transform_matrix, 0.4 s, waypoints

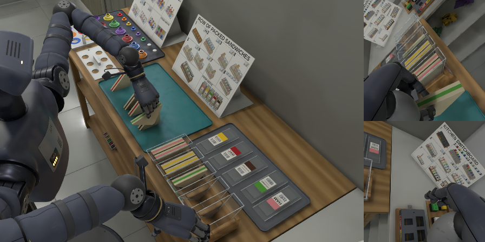R 492 -276 302, 0 0 -100, 100 0 0, 96, tips 15 -12 123, 21 106 124, 4 106 125, -13 107 122, -28 104 102. L 371 282 169, 9 5 -99, -49 87 0, 7, tips 16 -31 124, 16 -61 125, 6 -45 62, -10 -42 56, -22 -42 51. Base. Camera 492 -703 1111, 1 71 -71, 100 -1 0
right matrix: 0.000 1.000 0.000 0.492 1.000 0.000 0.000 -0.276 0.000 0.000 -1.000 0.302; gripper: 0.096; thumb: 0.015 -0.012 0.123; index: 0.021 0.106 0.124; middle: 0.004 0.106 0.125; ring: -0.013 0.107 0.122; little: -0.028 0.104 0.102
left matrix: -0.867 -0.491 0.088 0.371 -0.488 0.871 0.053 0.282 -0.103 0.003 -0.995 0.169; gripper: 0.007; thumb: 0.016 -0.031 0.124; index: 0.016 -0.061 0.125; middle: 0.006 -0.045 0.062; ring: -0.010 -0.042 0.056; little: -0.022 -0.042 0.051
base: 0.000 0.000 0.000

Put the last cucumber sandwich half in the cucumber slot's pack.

right matrix: 0.000 1.000 0.000 0.492 1.000 0.000 0.000 -0.275 0.000 0.000 -1.000 0.303
left matrix: -0.859 -0.509 -0.054 0.445 -0.507 0.861 -0.046 0.160 0.070 -0.012 -0.997 0.180; gripper: 0.000; thumb: 0.016 -0.040 0.121; index: 0.017 -0.051 0.122; ring: -0.010 -0.043 0.056; little: -0.021 -0.041 0.051
